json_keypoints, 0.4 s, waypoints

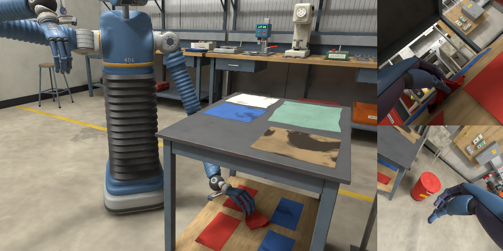R 745 -254 1010, 0 0 -100, 93 38 0, 30, tips 15 19 144, 23 64 142, 6 64 142, -10 65 138. L 784 497 300, 70 34 -62, -56 -27 -78, 12, tips 15 -28 144, 23 -55 142, 6 -55 142, -10 -55 137. Camera 1753 -79 1141, -91 25 -34, 26 97 2
{"right": {"points": [745.0, -253.5, 1129.8, 722.1, -262.9, 1009.8, 768.4, -244.1, 1009.8], "thumb": [15.0, 19.2, 144.4], "index": [22.7, 64.3, 142.4], "middle": [5.9, 64.1, 142.2], "ring": [-10.3, 64.6, 137.6]}, "left": {"points": [699.6, 456.4, 374.4, 775.2, 493.1, 287.3, 793.0, 501.7, 312.1], "thumb": [15.1, -28.4, 144.3], "index": [23.1, -55.3, 142.0], "middle": [6.2, -54.9, 142.1], "ring": [-10.5, -54.8, 137.3]}}

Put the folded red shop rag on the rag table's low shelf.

{"right": {"points": [744.9, -253.4, 1130.2, 721.9, -262.8, 1010.2, 768.4, -243.9, 1010.3], "thumb": [15.1, 18.6, 144.3]}, "left": {"points": [692.2, 450.4, 381.5, 761.8, 483.7, 287.1, 786.9, 496.1, 319.9], "thumb": [15.2, -20.5, 144.2], "index": [23.1, -62.2, 142.0], "middle": [6.2, -62.3, 142.0], "ring": [-10.5, -63.0, 137.3]}}
